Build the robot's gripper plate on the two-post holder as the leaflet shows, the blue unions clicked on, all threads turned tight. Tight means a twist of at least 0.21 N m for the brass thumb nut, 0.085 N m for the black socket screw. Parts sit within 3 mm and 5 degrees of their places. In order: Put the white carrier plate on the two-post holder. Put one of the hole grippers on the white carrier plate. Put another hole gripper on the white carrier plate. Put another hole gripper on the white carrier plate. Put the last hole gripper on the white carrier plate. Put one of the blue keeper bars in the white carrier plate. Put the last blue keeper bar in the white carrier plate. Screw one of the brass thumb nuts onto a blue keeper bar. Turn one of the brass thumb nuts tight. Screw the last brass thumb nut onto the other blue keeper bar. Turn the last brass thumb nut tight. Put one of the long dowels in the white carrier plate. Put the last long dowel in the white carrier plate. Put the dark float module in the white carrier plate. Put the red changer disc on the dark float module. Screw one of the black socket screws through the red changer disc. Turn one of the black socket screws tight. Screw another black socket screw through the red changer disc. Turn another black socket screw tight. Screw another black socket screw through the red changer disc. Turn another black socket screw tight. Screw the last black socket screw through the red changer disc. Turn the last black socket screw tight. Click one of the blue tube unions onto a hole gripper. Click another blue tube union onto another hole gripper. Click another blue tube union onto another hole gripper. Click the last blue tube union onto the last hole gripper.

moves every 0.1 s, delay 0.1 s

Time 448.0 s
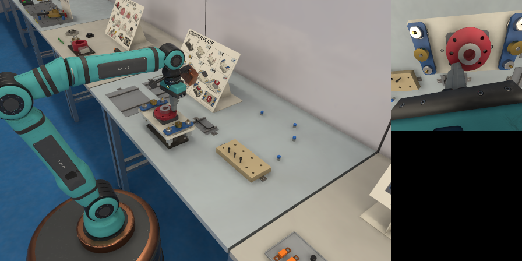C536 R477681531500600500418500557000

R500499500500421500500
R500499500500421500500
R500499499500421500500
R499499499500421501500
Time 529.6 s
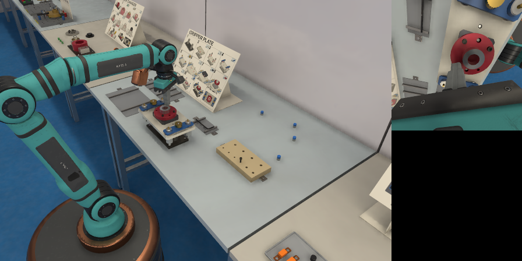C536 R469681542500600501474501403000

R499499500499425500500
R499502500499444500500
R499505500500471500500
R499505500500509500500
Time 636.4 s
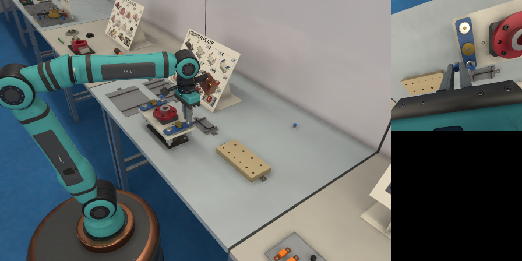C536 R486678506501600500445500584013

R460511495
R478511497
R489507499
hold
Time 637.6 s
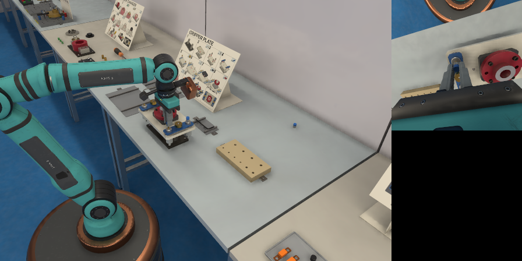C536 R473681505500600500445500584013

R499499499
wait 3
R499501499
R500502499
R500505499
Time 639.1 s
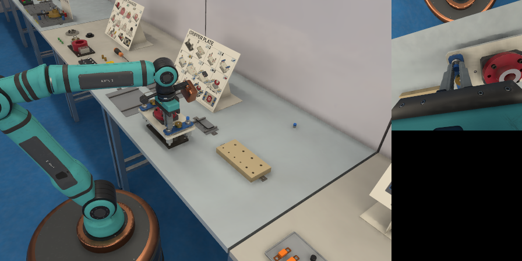C536 R473684504500600500445500584013

hold
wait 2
R500506500
R500501500
R500497500
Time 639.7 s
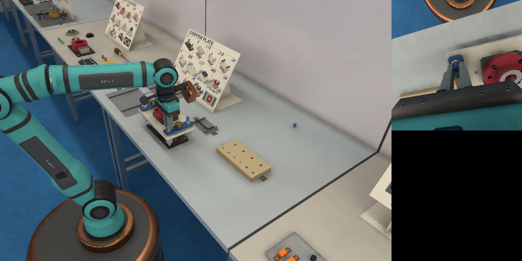C536 R473685504500600500445500584013

R500496499
hold
hold
R499496499
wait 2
R499499499
hold
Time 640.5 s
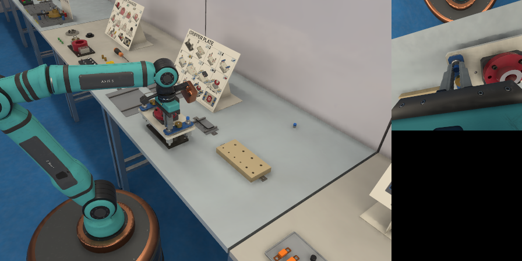C536 R473685504500600500445500584013

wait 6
R499499499500500500513
hold
hold
hold
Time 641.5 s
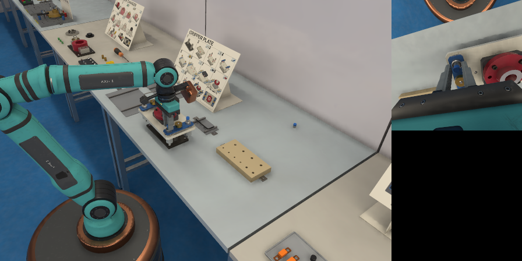C536 R473685504500600500445500584026

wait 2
R500497500
R500487500
R502476501499497500500
R509467503499491501500
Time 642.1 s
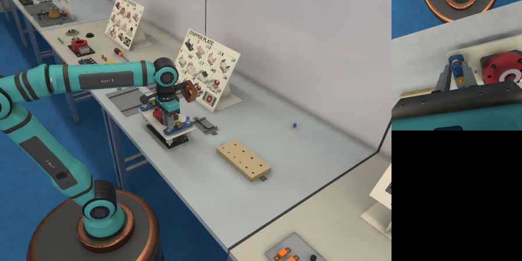C536 R473683504500600500445500584026

R521465506499484501500
R538472511499477502500
R554481515498471502505
R564492518498468502500
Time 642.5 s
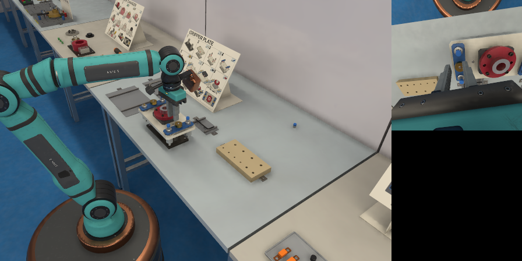C536 R482673507499600499429500571027

R570500520497466502500
R571506520497466502500
R571510520497466501500
R570512520497466501500
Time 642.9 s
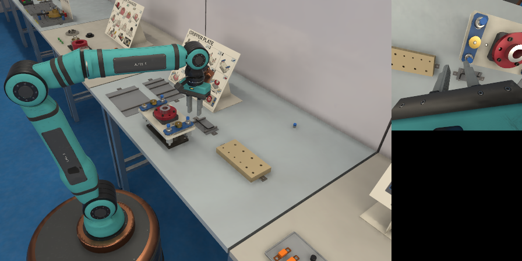C536 R503674513497600495409500541031

R570514520498466500500
R571515520497466500500
R571516520497466500500
R571517520497466500500
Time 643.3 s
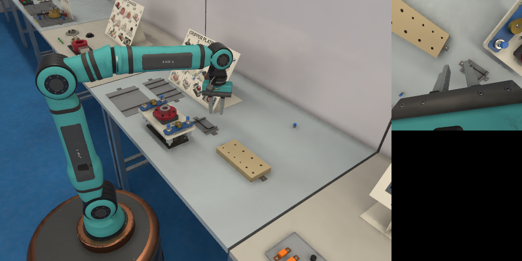C536 R525678519499600492400500506031

R570517520497465499500
R571516520497465499500
R571516520497465498500
R571516520497466498500
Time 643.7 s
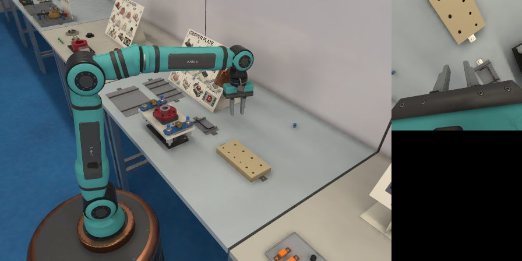C536 R547684525503599489405500470031

R571517520498466498500
R571517521498466498500
R571517521498466498500
R571517521498466497500
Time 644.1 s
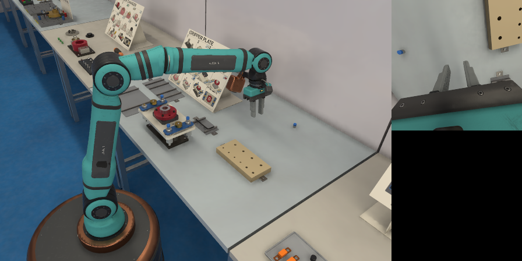C536 R569689531509599489422500438031

R571518521498466497500
R571519521498466497500
R570520521498466497500
R567521520498467496500
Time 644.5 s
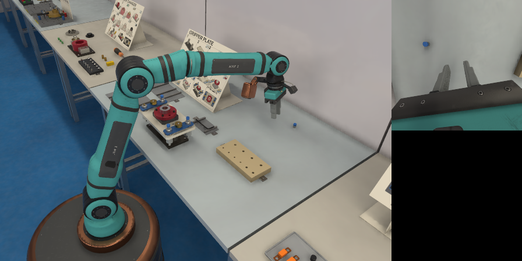C536 R591695537514599491449500414031

R560522518499470496500
R546521514500475497500
R532518510500482498500
R517511506500489498500
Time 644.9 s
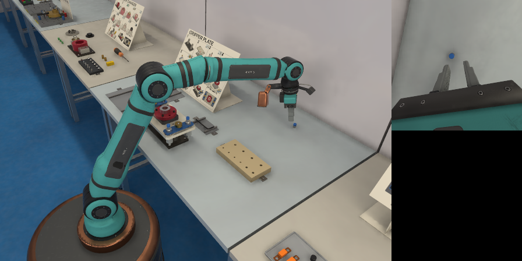C536 R607702542519598495475500403031

R508505503
R502501501
hold
hold
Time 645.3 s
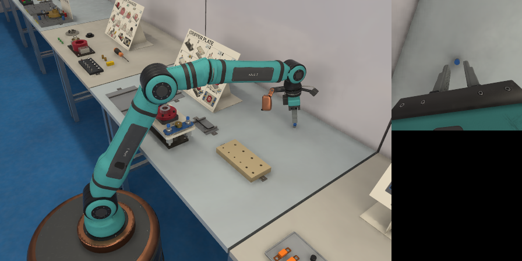C536 R609704543520598496480500402031

hold
R500506499
R501514499
R503520498
R503521499
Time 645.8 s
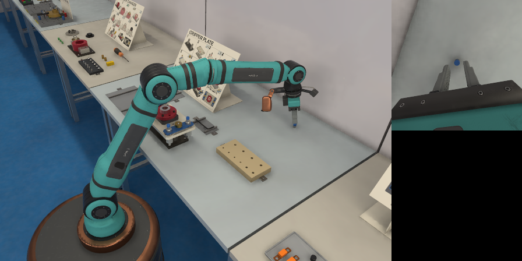C536 R610706543521598496480500402031

R502515499
hold
hold
R499500499500500500469
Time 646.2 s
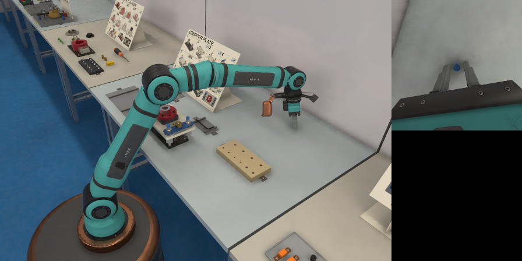C536 R611711542521598496480500402031

hold
hold
R499499500
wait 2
R498489500500499500500
R494478500
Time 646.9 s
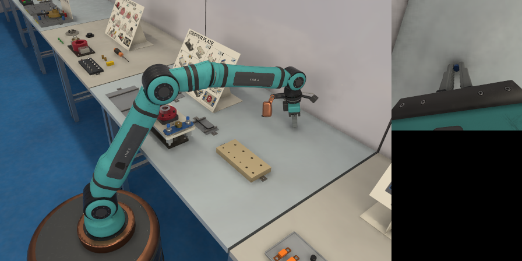C536 R611711542520598496480500402013

R480465501500497500500
R464457501500496500500
R446458502500494500500
R434462502500493500500
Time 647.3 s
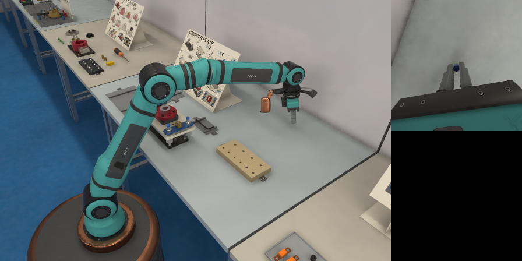C536 R605702543521598496483500402013

R427470502500493500500
R423475502500493500500
R421480502500493501500
R420483502500493501500
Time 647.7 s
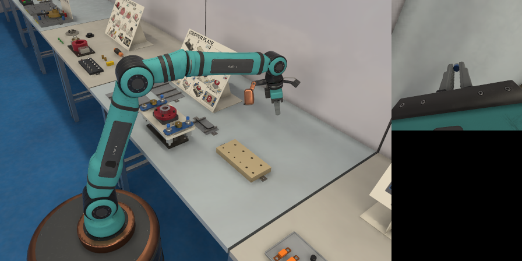C536 R583693543522598498490500400013

R420485502500493501500
R420486502500494501500
R420487502500494501500
R419487502500493501500
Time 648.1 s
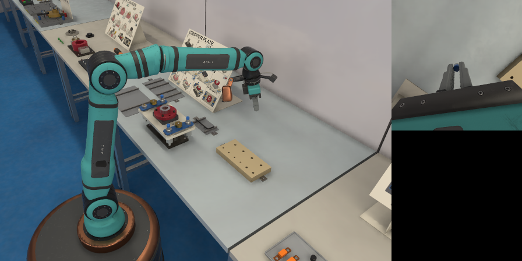C536 R559688544521598499497500400013

R419488501500493500500
R419488501500493500500
R420488501500493500500
R420488502500493501500
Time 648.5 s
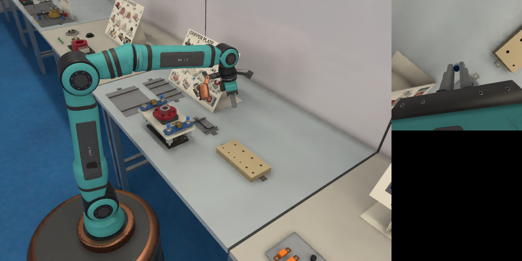C536 R535685545522598501504500400013

R420488502500493501500
R420488502500493501500
R420487502500493501500
R420487501501493501500
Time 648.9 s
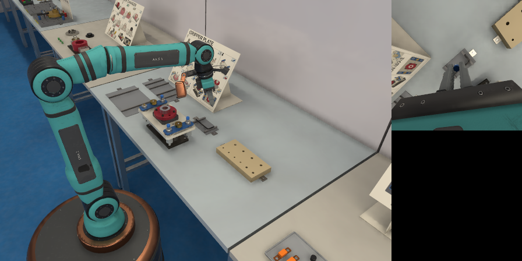C536 R511681546521598502511499401013

R419488501501493501500
R419489501501493501500
R419490501500493501500
R420491501500493501500
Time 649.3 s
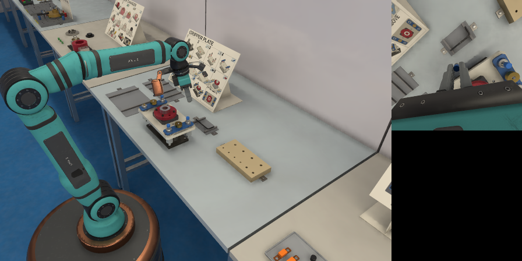C536 R487678547521598504519500402013

R419492501500493501500
R420494502500493501500
R422499502500493501500
R427504502500493501500
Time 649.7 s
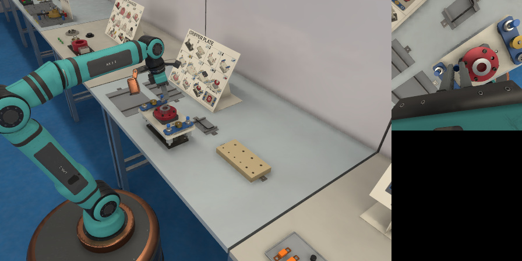C536 R462676547521598505525499403013

R442511501
R460514501501496501500
R478512500
R489507501
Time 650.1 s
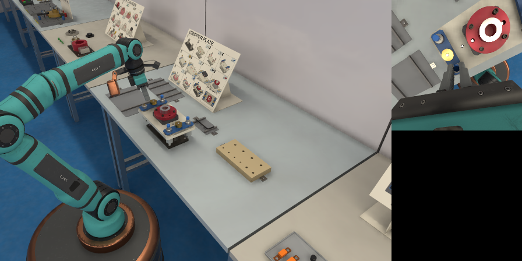C536 R445679548520598506531500405013

R495503501500499500500
hold
hold
R500499500
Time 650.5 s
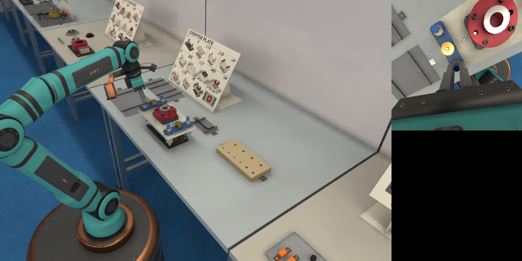C536 R444681548520598507532500405013

hold
R499500500
R498501500
R498503500
R499505500
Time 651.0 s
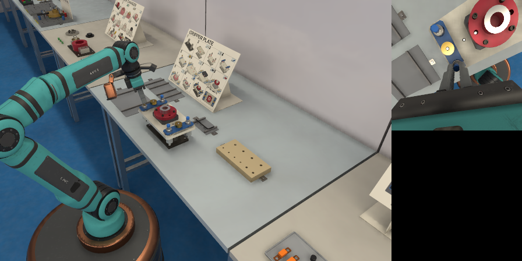C536 R443681548520598506532500405013

R499507500
R499508500
R499508500
R500508500
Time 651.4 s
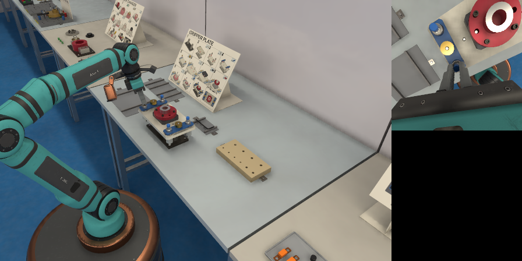C536 R443683548520598507532500405013

R500507500
R500509500
R500510500
hold
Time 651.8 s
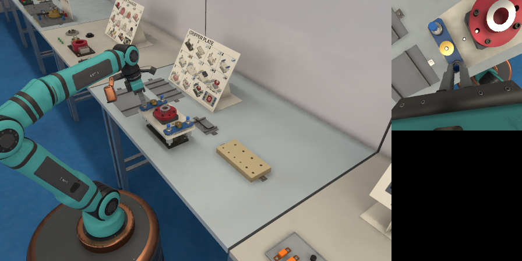C536 R443684548520598507532500405013

hold
hold
hold
R500501500
R500497500
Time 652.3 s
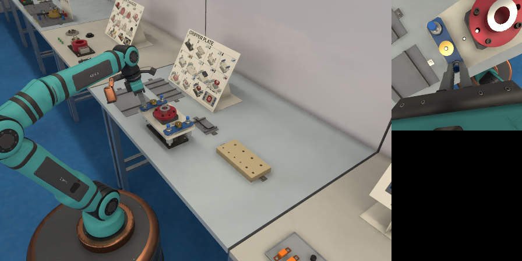C536 R443685548520598507532500405013

R500496500
hold
R500496500
hold
hold
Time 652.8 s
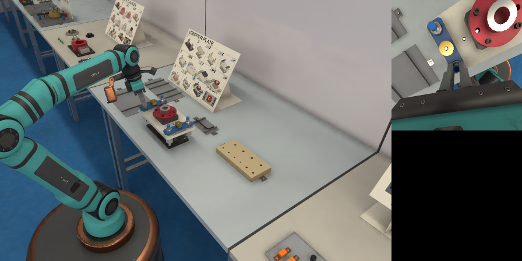C536 R443684548520598506532500405013

R499499500
hold
hold
hold
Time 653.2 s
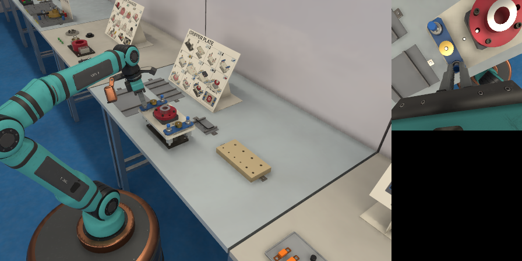C536 R443685548520598507532500405013

R499499500
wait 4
R499499500500500500513
hold
hold
hold
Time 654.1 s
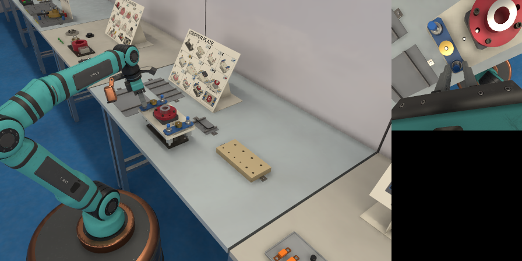C536 R443684548520598507532500405026

R500493500
R500482500
R501465499500504501500
R502448498499510503500
R507436495499516505500
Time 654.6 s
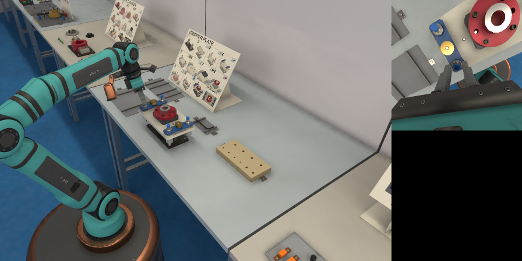C536 R443679548520598506530500405026

R513430491499521506500
R522430486499524507540
R530432481499526508540
R539437476499527508540
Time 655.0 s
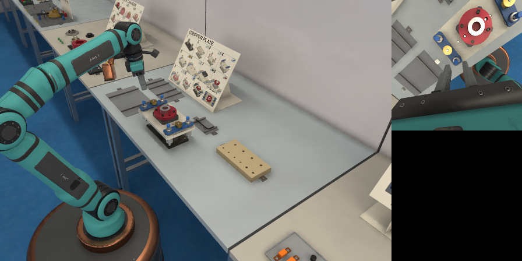C536 R448658545514599502510501400038

R545443473500527508540
R549450471500526507523
R549457471501524507500
R544469474500521506500
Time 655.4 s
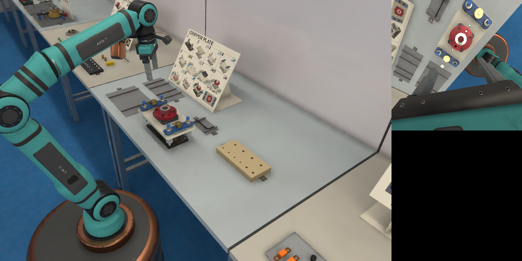C536 R461641537505600500482501402090

R533484479500516504500
R522495486500511502500
R511500492500506501500
hold
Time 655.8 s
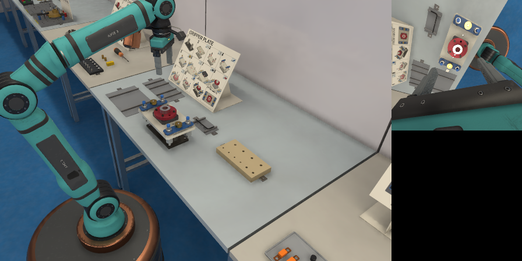C536 R471636531500600500466500406090

hold
hold
hold
hold
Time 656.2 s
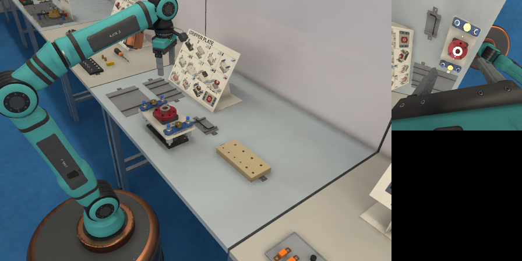C536 R472636531500600500465500407090

hold
hold
hold
hold
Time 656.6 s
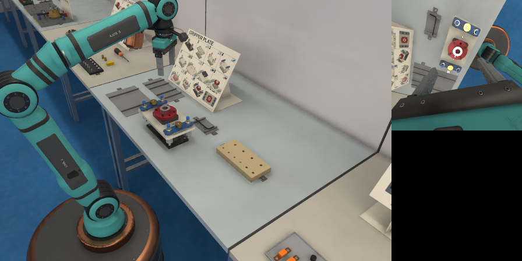C536 R472636531500600500465500407090

hold
hold
hold
hold
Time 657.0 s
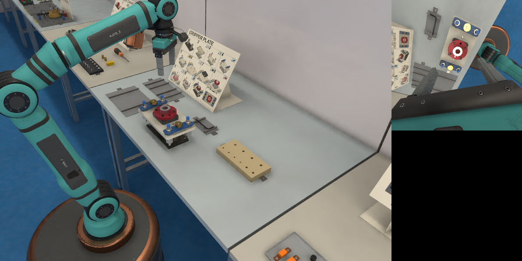C536 R472636531500600500465500407090

done
